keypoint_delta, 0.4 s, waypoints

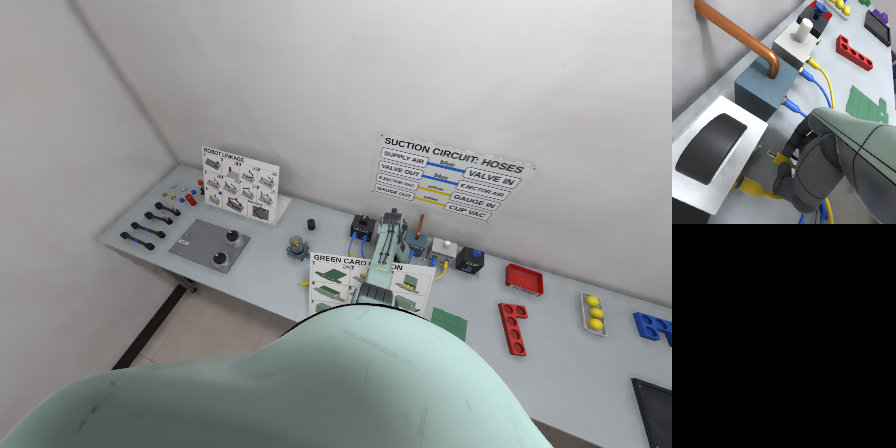R 227 945 506, -36 91 19, 83 40 -38, 0, tips 21 42 127, 24 68 131, 8 54 76, -13 52 67. Base. Head 20 55. Camera 993, 0 81 58, 100 0 0

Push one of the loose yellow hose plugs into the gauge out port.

R502499510496499498503503491t504522488i505478486m500500500r500500500 B500500500
